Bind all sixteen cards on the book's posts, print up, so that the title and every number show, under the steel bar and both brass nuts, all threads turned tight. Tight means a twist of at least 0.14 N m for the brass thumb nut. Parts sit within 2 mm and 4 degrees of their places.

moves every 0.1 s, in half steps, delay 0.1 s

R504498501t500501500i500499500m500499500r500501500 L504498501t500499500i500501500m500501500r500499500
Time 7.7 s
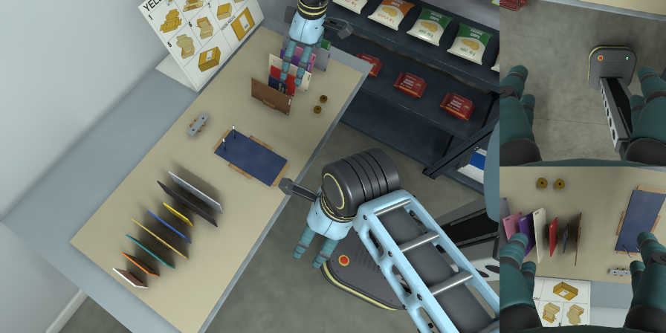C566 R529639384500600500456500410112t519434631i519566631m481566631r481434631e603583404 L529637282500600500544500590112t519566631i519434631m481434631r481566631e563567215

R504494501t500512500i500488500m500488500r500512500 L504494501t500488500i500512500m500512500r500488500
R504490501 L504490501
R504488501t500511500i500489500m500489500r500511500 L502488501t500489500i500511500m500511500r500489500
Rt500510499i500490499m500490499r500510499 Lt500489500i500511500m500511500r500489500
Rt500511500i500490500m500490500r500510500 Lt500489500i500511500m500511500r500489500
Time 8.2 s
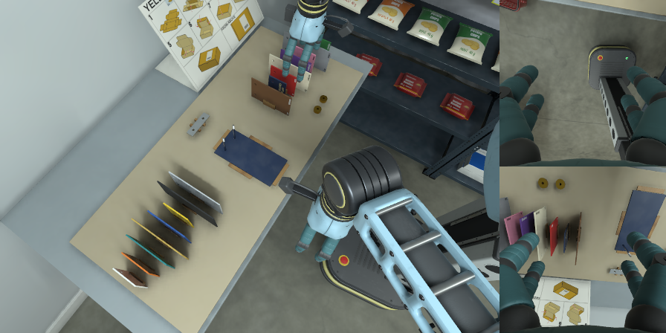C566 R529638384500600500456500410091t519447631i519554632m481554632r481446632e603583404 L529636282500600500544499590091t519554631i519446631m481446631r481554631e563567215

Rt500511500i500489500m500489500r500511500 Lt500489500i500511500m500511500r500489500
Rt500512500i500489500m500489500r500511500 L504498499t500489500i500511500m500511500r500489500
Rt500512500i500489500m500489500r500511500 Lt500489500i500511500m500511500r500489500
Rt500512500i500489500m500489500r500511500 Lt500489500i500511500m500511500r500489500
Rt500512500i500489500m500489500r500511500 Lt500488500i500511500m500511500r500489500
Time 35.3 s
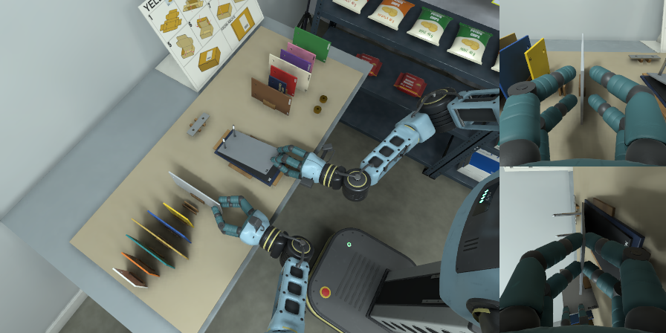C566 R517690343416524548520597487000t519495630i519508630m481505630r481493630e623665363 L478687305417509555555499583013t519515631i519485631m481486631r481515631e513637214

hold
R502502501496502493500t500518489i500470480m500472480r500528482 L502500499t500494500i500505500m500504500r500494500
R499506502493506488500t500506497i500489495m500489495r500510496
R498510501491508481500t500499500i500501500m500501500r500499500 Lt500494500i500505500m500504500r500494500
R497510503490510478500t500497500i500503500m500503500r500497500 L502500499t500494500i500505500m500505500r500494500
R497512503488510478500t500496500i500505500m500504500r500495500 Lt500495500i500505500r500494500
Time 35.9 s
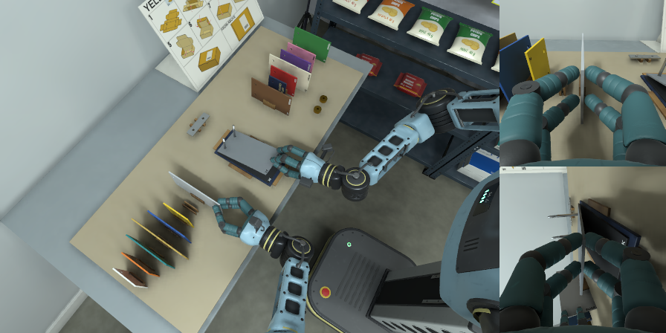C566 R517691343418530549525595483000t519493630i519509631m481507631r481492630e621665362 L478687305417509555555499583004t519509632i519489631m481489631r481510631e513637214

R498512501488510478500t500493500i500506500m500506500r500494500 Lt500499499i500501500m500505500
R504508495490514484500m500507500 L502494501t500490494i500515492m500514493r500485492
R514504490495518490500i500502500m500505500 L502484499t500480488i500530481m500528482r500471481
R522502482497522495500m500502500r500499500 L502462499t500473482i500538470m500537470r500462468
R529500480501524498500 L502436499i500537471r500464470e491466483
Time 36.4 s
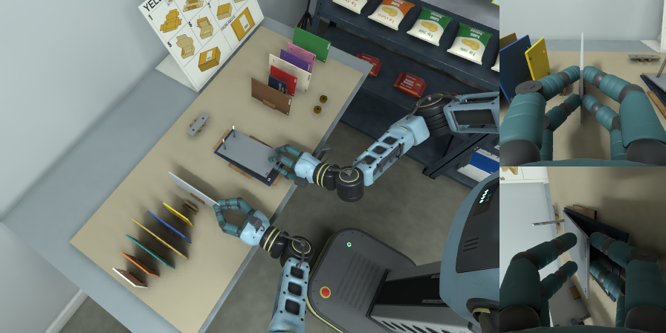C566 R517693343427543553535590475013t519486630i519515631m481515631r481485631e618666360 L478687305417509555555499583000t519506630i519492631m481492631r481506631e513636214

R530500478500524500500m500499500 L502408501t500475484m500536472e489452476
R533494481502522499500 L502386501
R540480498509512492500 L506374506507500496500
R551460518518500482500 L515378511516500490500
R561450548531488474500 L528412523534498479500
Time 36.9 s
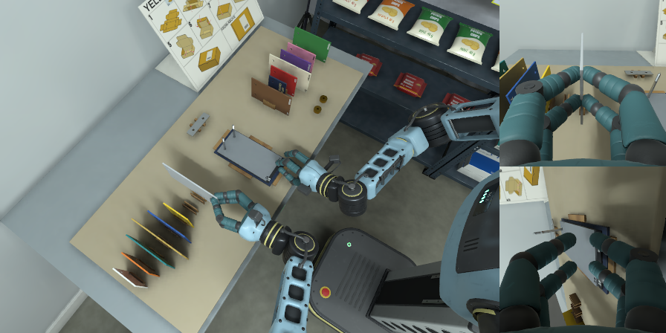C566 R523692340437544564533590472013t519486630i519515631m481515631r481485631e617668355 L478668305417510555555497583000t519505630i519492631m481493630r481505631e511626208

R564450572542478467500 L542454534548496467500
R560464596555472465500 L550492541559496457500
R553482613564470463500 L554508544565496453500
R548494622572468464500 L554516544565496451500
R548500624574468462500 L554516544567496452500
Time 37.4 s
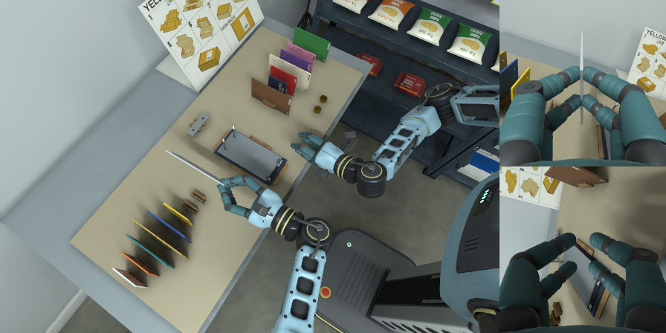C566 R533685353436538566552585501013t519486630i519515631m481515631r481485631e625661368 L485660311418511557549462578000t519505630i519492631m481493630r481505631e511629210

R548502624574468462500 L555518544567496452500e510546543
R548504624574468462500 L556518542567496452500
R547504625574468464500 L556518542565496451500
R547504625574468464500 L554518542565496451500
R547504625572468464500 L554518542565496451500
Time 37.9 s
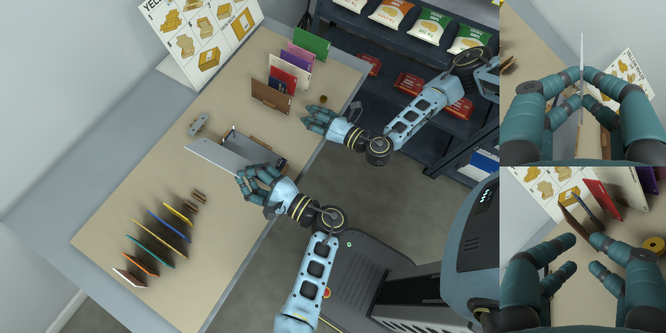C566 R542685380427520566564552556013t519486630i519515631m481514631r481485631e643644384 L497664321420511560524416549000t519505630i519492630m481493630r481505631e514640219

R544504622572468464500 L554520542565496453500
R533504617565472466500 L555532546559496457500
R517504608555476471500 L554544550551496463500
R493504586537484480500 L546554548535498475500t500476485m500536471
R474504563 L536554540
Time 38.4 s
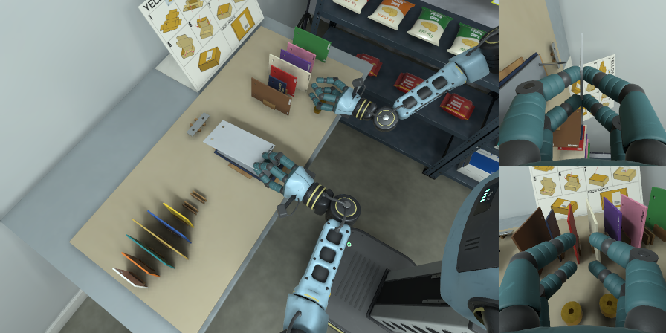C566 R548686403418509557557507582013t519486630i519515631m481514631r481485631e652635388 L507670330422510561496401511000t519505630i519492630m481493630r481505631e521652228

R472502535 L524540524
R481500515 L514524510
hold
L502502499
hold
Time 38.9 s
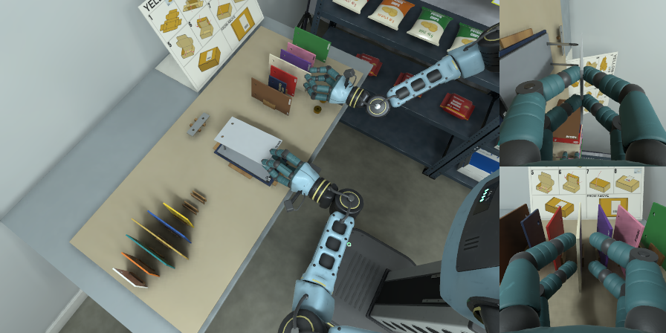C566 R544687409417508555555501583013t519486630i519515631m481514631r481485631e650635388 L511677335422510562492400506000t519505630i519492630m481493630r481505631e524655232

hold
hold
hold
R499498496 L499498496
R500498494 L498498493
hold
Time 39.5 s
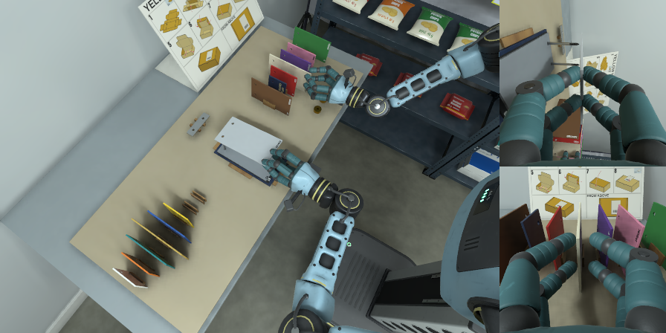C566 R544687409417509555555501583013t519486630i519515631m481514631r481485631e650635388 L511677335422510562492401506000t519505630i519492630m481493630r481505631e524655232

hold
hold
hold
hold
L501504498499500498500
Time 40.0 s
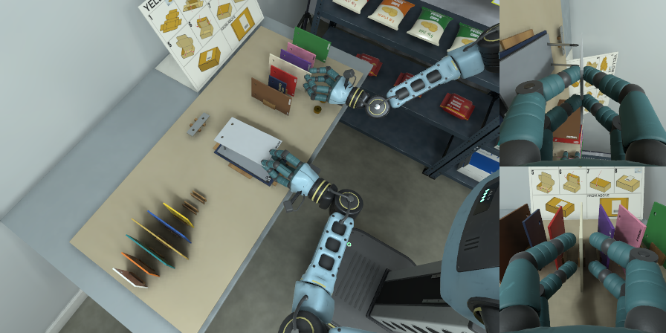C566 R544687409417509555555501583013t519486630i519515631m481514631r481485631e650635388 L510677335422510562492401506000t519505630i519492630m481493630r481505631e524655231

L500510500499502496500
L500516500497502495500t500477486r500464470
L500518500497502495500
L501526498496500493500e499498504
L501532498495500490500
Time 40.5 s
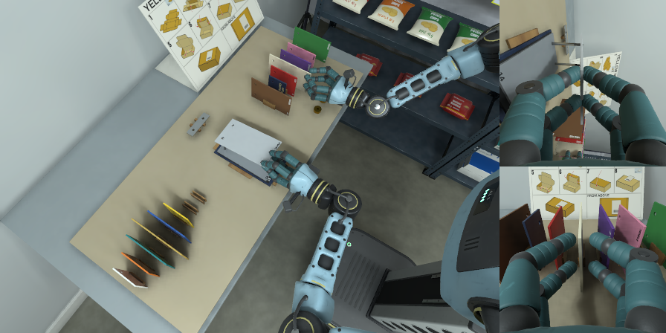C566 R544687409417509555555501583013t519486630i519515631m481514631r481485631e650635388 L510679335423513563490401507000t519505630i519492630m481493630r481505631e524655231

L501538498493500489500
L500540500493500489500
L500542500493500489500
L500540500493500489500
L499528498
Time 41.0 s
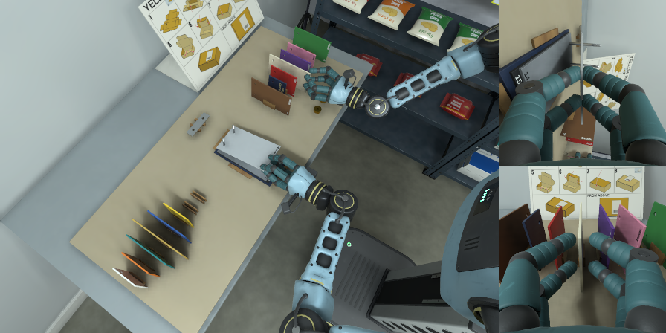C566 R544687409417509555555501583013t519486630i519515631m481514631r481485631e650635388 L510686335424520562483402511000t519505630i519492630m481493630r481505631e524655232

hold
hold
hold
hold
L501504498495496494500t500488494i500521488m500521488r500479487
L498506499490492491500t500501500i500501500m500499500r500499500
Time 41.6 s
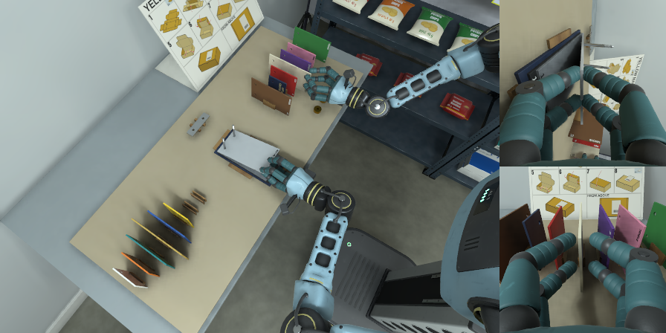C566 R544687409417509555555501583013t519486630i519515631m481514631r481485631e650635388 L510690335425524561480403514000t519505630i519492630m481493630r481505631e525656232

L498510501486488485500t500502500i500498500m500498500r500502500
L498510501486486485500t500504500i500496500m500496500r500504500
L502508499487484488500t500506500i500494500m500495500r500508500
L511506493490482491500t500508501i500494500m500494500r500509500
L521502487495480494500t500505501m500496500r500506500
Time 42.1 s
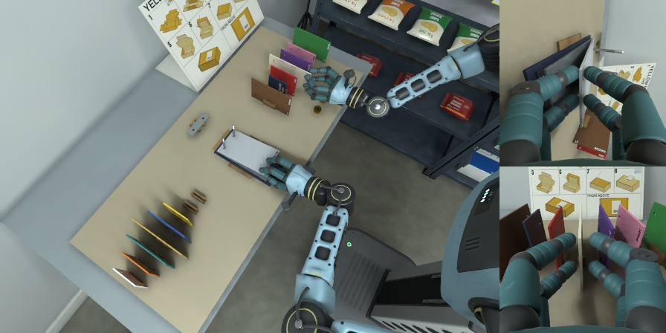C566 R544687409417509555555501583013t519486630i519515631m481514631r481485631e650635388 L509692336423534554472406519005t519510630i519488631m481488631r481509631e526657236

L527500481499476498500t500502500i500498500r500502500
L531500480500476500500i500501500
L530496478498476501500
L521484467491482503500m500501500
L507470450481492509500
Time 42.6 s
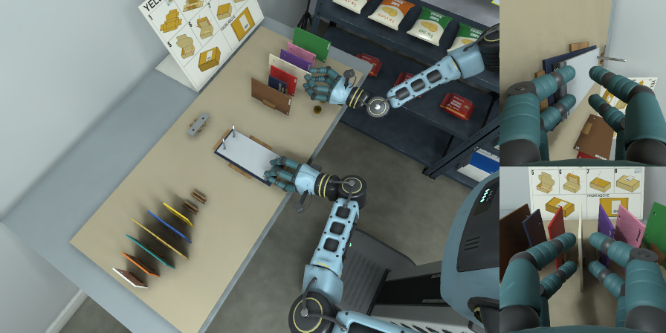C566 R544687409417509555555501583013t519486630i519515631m481514631r481485631e650635388 L514693333417537541467407517013t519514631i519485631m481484631r481515631e530660240

L483458426468502517500
L461454409454514526500
L434466396445520535500
L414480392438526544500
L400494390437528550500
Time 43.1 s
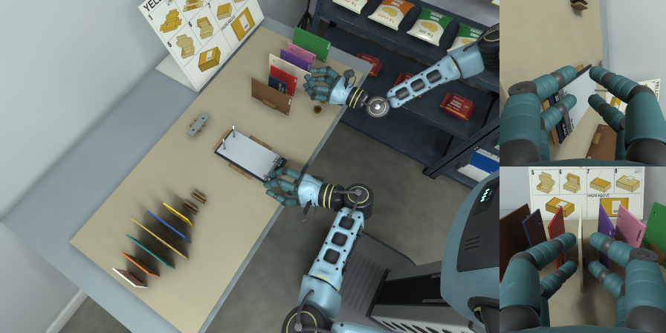C566 R544687409417508555555501583013t519486630i519515631m481514631r481485631e650635388 L511686319413535535478410537013t519514631i519485631m481485631r481515631e525656232

L396500389434528551500e455422394
L394504388434528553500
L394504388434528553500
L394504388434530551500
L396504389434530551500
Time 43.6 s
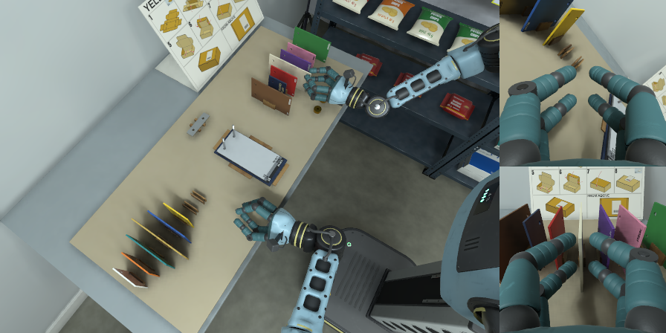C566 R544687409417509555555501583013t519486630i519515631m481514631r481485631e650635388 L488685296411520541521438575013t519514631i519485631m481485631r481514631e516638207

L396504389436530551500
L396504390436530551500
L398504404442526545500
L403506426450522539500
L415506463467516525500
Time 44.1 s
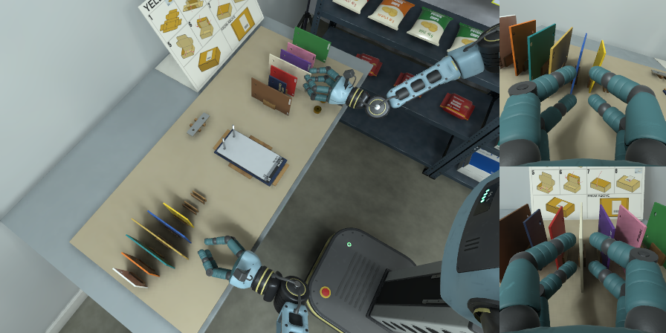C566 R544687408417509555555501583013t519486630i519515631m481514631r481485631e650635388 L470686278415510551549481585012t519514631i519485631m481485631r481514631e519629193

L430506495481508515500e489494515
L453502509e487500521
Le488496519
hold
hold
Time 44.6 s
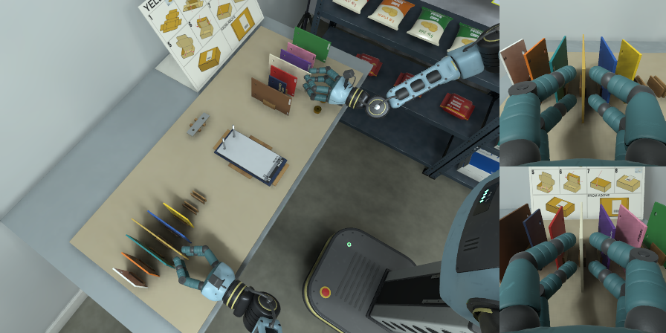C566 R544687409417509555555501583013t519486630i519515631m481514631r481485631e650636388 L457687275417509555556500583012t519514631i519485631m481485631r481514631e518627193

hold
hold
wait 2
L504498501
hold
L504500501
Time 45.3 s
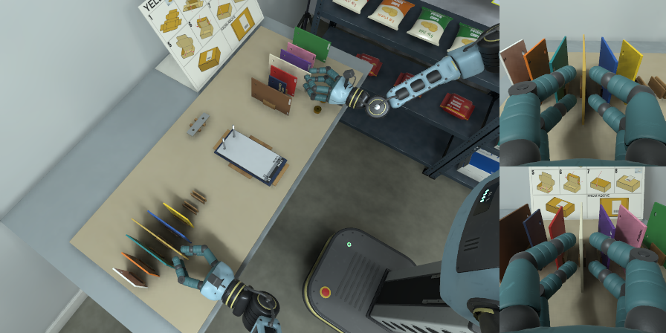C566 R544687408417509555555501583013t519486630i519515631m481514631r481485631e650635388 L457687275417509555555500583012t519514631i519485631m481485631r481514631e517627193

hold
hold
hold
Lt500496500i500505500m500505500r500495500
hold
Lt500496500i500505500r500495500
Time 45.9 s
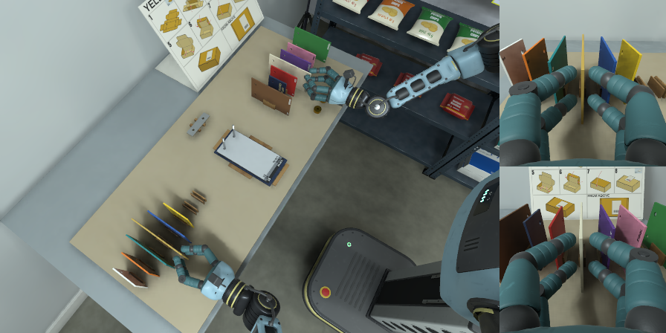C566 R544687408417509555555501583013t519486630i519515631m481514631r481485631e650635388 L457687275417509555555500583007t519512631i519488631m481488631r481512631e517627194

Lt500496500i500505500m500505500r500495500
Lt500496500i500505500m500505500r500495500
Lt500496500i500505500m500505500r500495500
Lt500496498i500508496m500507497r500492496
Lt500486492i500523486m500522487r500477486
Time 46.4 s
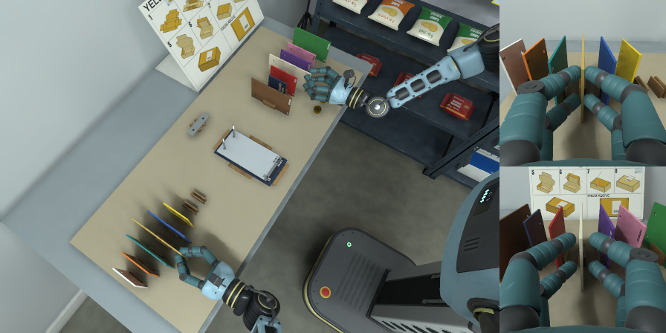C566 R544687408417509555555501583013t519486630i519515631m481514631r481485631e650635388 L457687275417509555555500583000t519508631i519492632m481492632r481508632e517627194

Lt500477485i500535474m500534475r500465474
Lt500475484i500536471m500537471r500463471
Lm500536472
Lt500477485
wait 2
L500498500
L500492500
L502484501
L502462499
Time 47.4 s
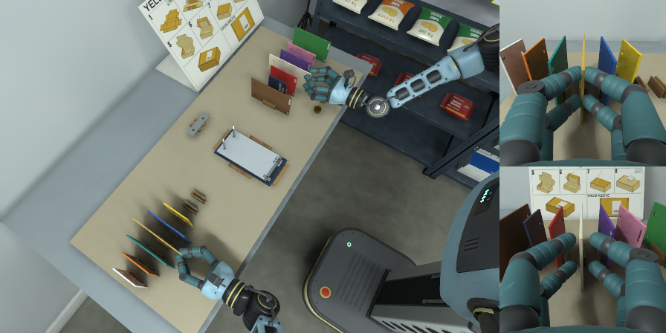C566 R544687408417509555555501583013t519486630i519515631m481514631r481485631e650635388 L457687275417509555555500583000t519507630i519494630m481493631r481506631e517627194

L502438499
L502406499
L502382501
L511372512507500496500
L523380526518500489500
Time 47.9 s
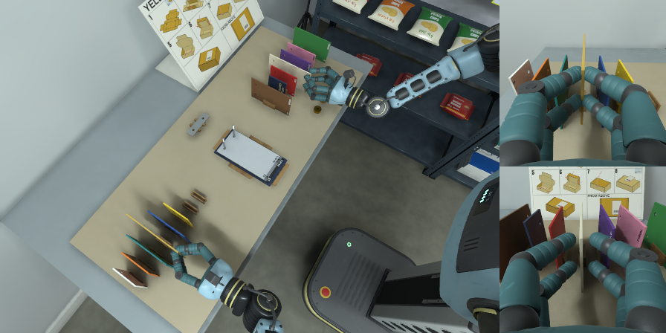C566 R544687408417508555555501583013t519486630i519515631m481514631r481485631e650635388 L457675275417509555555500584000t519507630i519494630m481493631r481506631e520622187

L547416552535500475500
L567458575550498465500
L583492592560498456500
L589510598565496453500e459528573
L592516602567496452500
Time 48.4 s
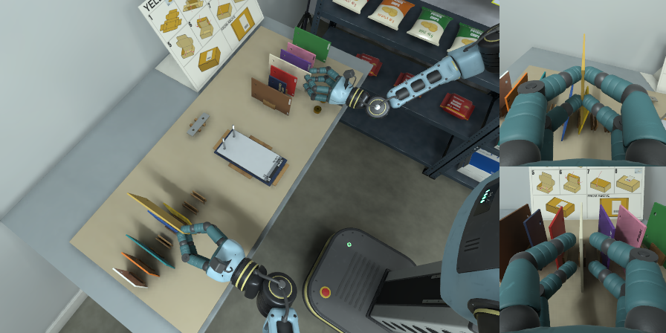C566 R544687408417509555555501583013t519486630i519515631m481514631r481485631e650635388 L465660285418510556552472581000t519507630i519494630m481493631r481506631e520619187

L595518600568496450500
L595518600568496450500
L593518600568496450500
L592518602568496450500
L592518602568496450500
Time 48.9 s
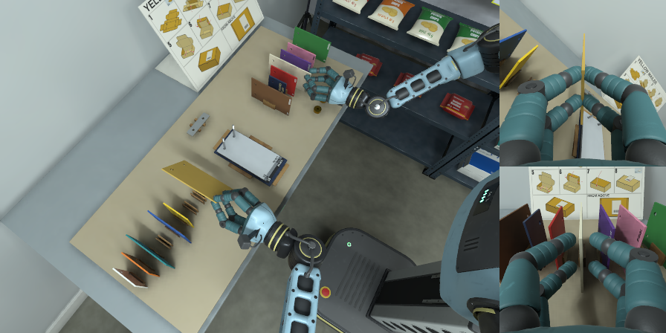C566 R544687409417509555556501583013t519486630i519515631m481514631r481485631e650635388 L485664307420511559529421555000t519507630i519494630m481493631r481506631e513631207

L593518600568496450500e508570603
L593520600565498451500
L586530593557498459500
L578542587546498466500
L560552569530498478500
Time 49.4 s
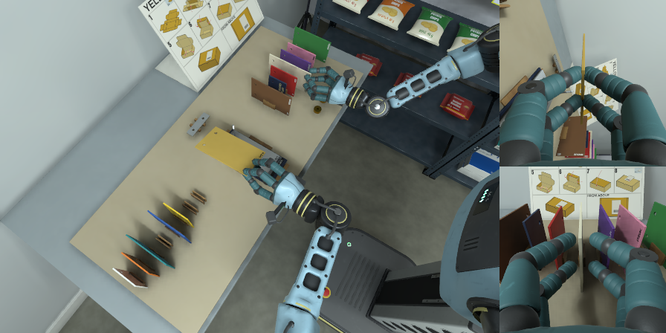C566 R544687409417509555556501583013t519486630i519515631m481514631r481485631e650636388 L500668325422511562501402519000t519507630i519494630m481493631r481506631e515642223

L545554551
L527542529
hold
Lt500478486m500536471
hold
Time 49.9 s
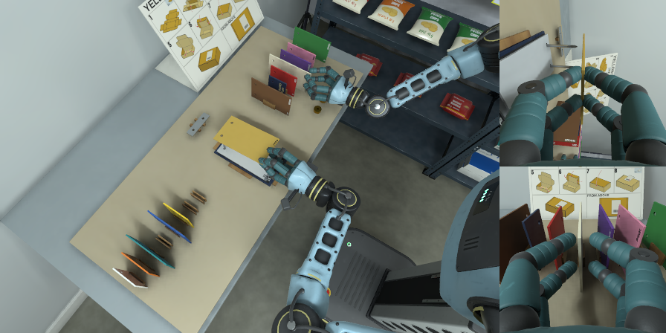C566 R544687409417509555556501583013t519486630i519515631m481514631r481485631e650636388 L509677336422510562492400506000t519507630i519494630m481493631r481506631e521651234

hold
hold
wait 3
L499498496
hold
hold
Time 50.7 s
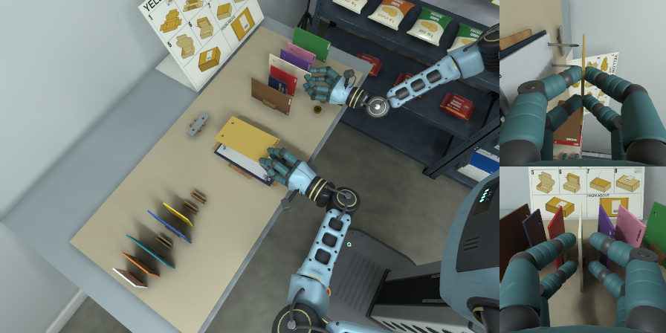C566 R544687409417509555555501583013t519486630i519515631m481514631r481485631e650636388 L509677336422510562492401506000t519507630i519494630m481493630r481506631e521651234

hold
L501504498501500498500
L500510500499502496500
L500514500497502495500
L501518498495502494500
L501524498496500493500
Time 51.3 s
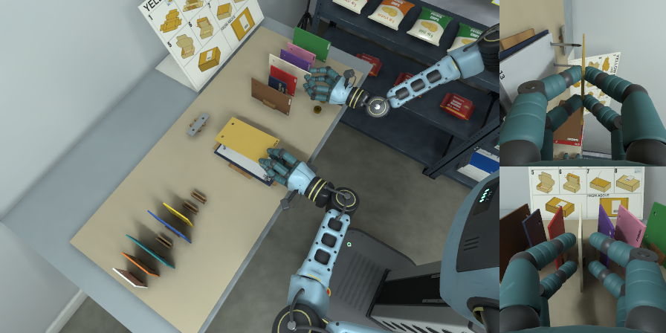C566 R544687409417509555555501583013t519486630i519515631m481514631r481485631e650636388 L509678336423512563490401507000t519507630i519494630m481493630r481506631e521651234

L499530498494500492500
L499536498495500490500
L499538498493500489500
L499540498493500489500
L498538499493500489500
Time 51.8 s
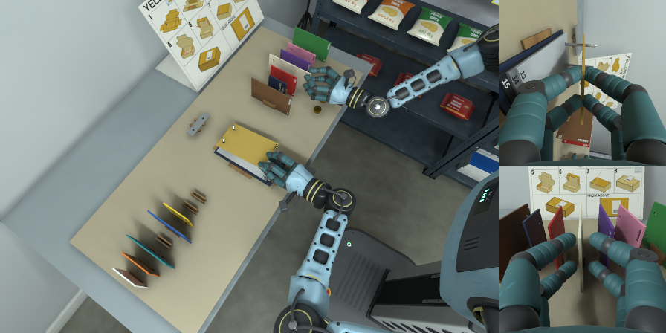C566 R544687409417509555555501583013t519486630i519515631m481514631r481485631e650636388 L508684336424518562485402510000t519507630i519494630m481493630r481506631e522652234

L501528498
hold
hold
hold
hold
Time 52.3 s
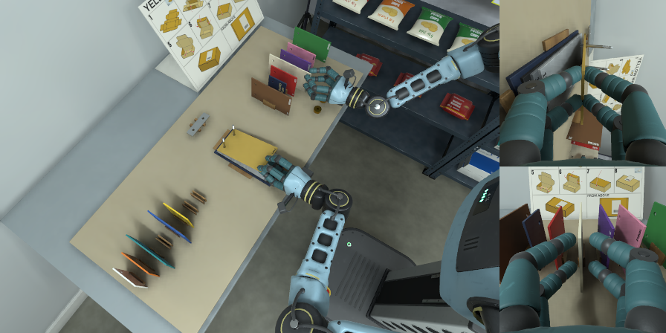C566 R544687409417509555555501583013t519486630i519515631m481514631r481485631e650636388 L508690336425524561480403513000t519507630i519494630m481493630r481506631e523653234

R501496496t500503500i500496500m500496500r500504500 L500502500495494496500t500483491i500528481m500529480r500471480
L498506499492488493500t500494498i500511495m500511495r500489495
Ri500496500m500496500 L500508500490482493500t500501500i500499500m500499500r500501500
Rt500503500i500496500m500496500r500504500 L506508495492480493500t500503500i500497500m500497500r500503500e513506531
R499498498t500503500i500496500m500496500r500504500 L513506491493478496500t500505500i500496500m500496500r500505500
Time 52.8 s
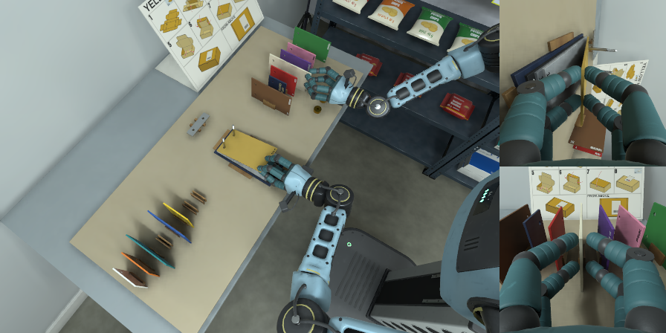C566 R544687409417509555555501583007t519488630i519511631m481511631r481489631e650635388 L508691336422528556477404516000t519508630i519492631m481491631r481508631e524654236

R499496498t500503500i500496500m500496500 L521504486497476497500i500497499
R501492498t500503500i500496500m500496500r500501500 L529500482499476498500t500501500
R501482496t500501501i500501500m500501500r500499500 L530498478500476500500
R501462496t500508496i500485493m500485493r500515493 L527492473495478503500
R499436496t500518490i500471482m500472482r500529482 L518484462490482505500t500501500i500498500m500498500r500502500
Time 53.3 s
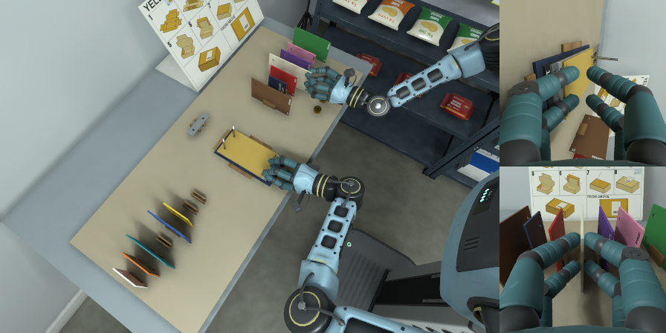C566 R544685408417509555555501583000t519492631i519508631m481507631r481491631e651634388 L513691333414531542473405514006t519511630i519488630m481488631r481512631e528657242

R501406498t500524483i500462470m500463471r500538471 L501468442476494511500t500502501
R499384496t500523485i500464472r500536473 L479458420463504518500t500503501i500498501m500498500r500502500
R494374486494500505500i500465472m500465472 L448462403449514528500i500498501
R487380469484500512500e521456506 L422474392443518535500m500499500r500501500
R473416444466502523500e492482506 L405488387441522541500i500499500
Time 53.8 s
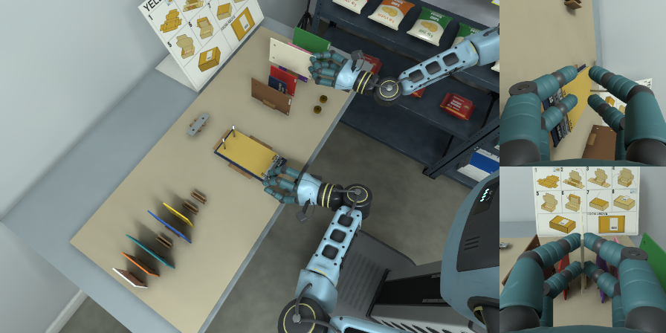C566 R544667408417509555556502583000t519493629i519506630m481506630r481493630e656628389 L510686321412530536483407533011t519514631i519486631m481486631r481514631e524654237

R461458421450502533500e465508506 L395498386440522544500
R453494402438504539500 L392502387440524544500
R449510394433504542500 L390504387438524544500
R450516390430504543500 L392502387438524544500e486426395
R450518390430504543500 L393502385438524544500e496426398
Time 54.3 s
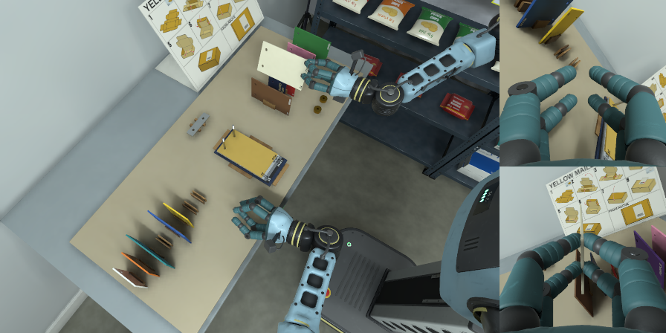C566 R536660392416510554552543573000t519493629i519506630m481506630r481493630e650629390 L489685300411519541516428567012t519514631i519485631m481486631r481514631e515641215

R450516390430504543500 L392502387440524544500
R449518392428504543500 L392504387440524544500
R449518392428504543500 L392504387440524544500
R449518392428504543500 L394504390441522543500
R449518392428504543500 L397502406446520538500
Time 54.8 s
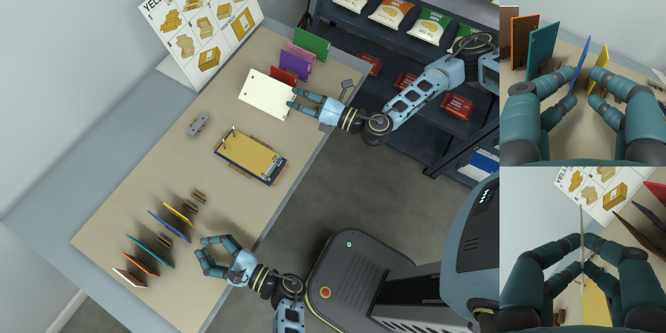C566 R526664371415511551535585540000t519493629i519506630m481506630r481493630e636641386 L468686278414511550545469584013t519514631i519485631m481486631r481514631e516628196

R451520393431504541500 L403504426455518532500
R452530397438502538500 L415504463468512522500
R455544407451502531500 L430504495
R461554423467502519500 L455502511
R471556443482500511500
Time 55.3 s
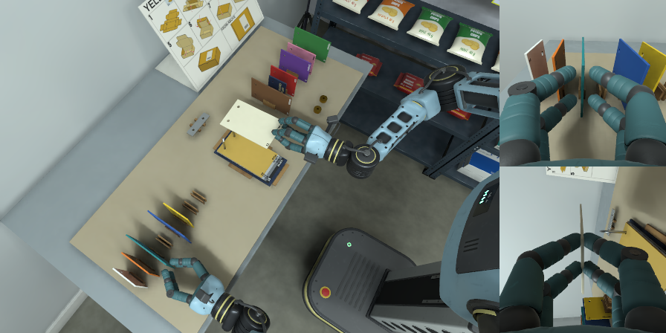C566 R515671350413510549511599498000t519493629i519506630m481506630r481493630e622658371 L449687269417509556556499583013t519514631i519485631m481486631r481514631e517625192

R484542464
hold
hold
hold
hold
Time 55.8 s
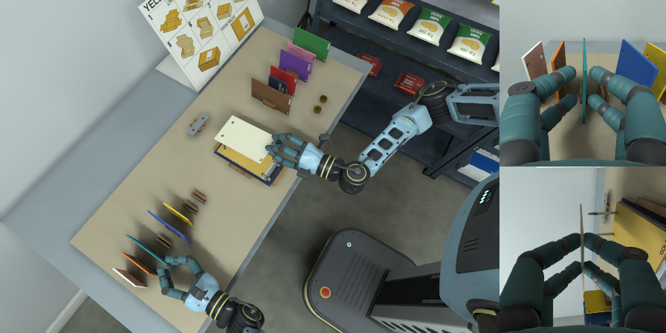C566 R512676345413510548509599495000t519493629i519506630m481506630r481493630e619661367 L448687269417509555556499583013t519514631i519485631m481486631r481514631e517625193

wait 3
R503498503 L504496501
R505500506 L506496502
hold
hold
L504498501
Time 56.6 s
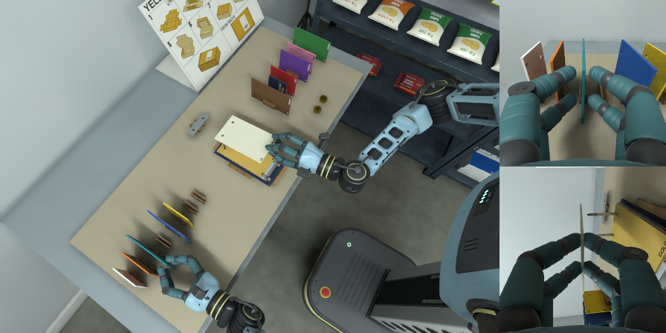C566 R513677346413510548509599495000t519493629i519506630m481506630r481493630e620661367 L448687269417509555555499583013t519514631i519485631m481486631r481514631e517625193

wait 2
R502504499499502498500
R501508498497504497500
R501514498497504495500
R501516498495502494500
R502522501495502494500
R502528501494500492500
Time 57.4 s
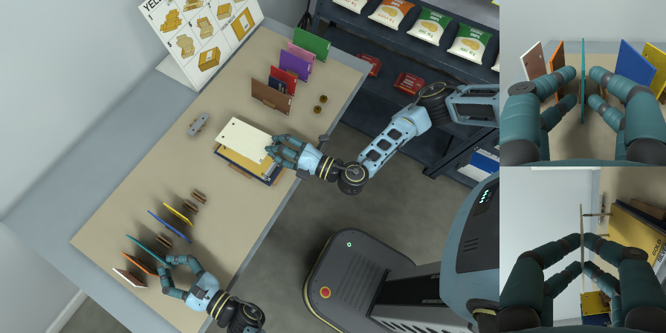C566 R512679345414513549511599493000t519493629i519506630m481506630r481493630e619661366 L448687269417509555555499583013t519514631i519485631m481486631r481514631e517625193

R501534502492500491500
R502536501493500489500
R502536501493500489500e494498498
R502536501493500489500
R502526501
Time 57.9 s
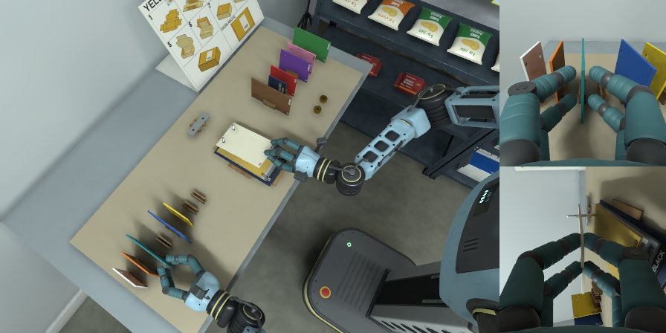C566 R512685345415520549517598489000t519493629i519506630m481506630r481493630e619662365 L448687269417509555555499583013t519514631i519485631m481486631r481514631e517625193

hold
hold
Rt500521487
hold
hold
R499502502501508498500t500511494i500480488m500480488r500520489
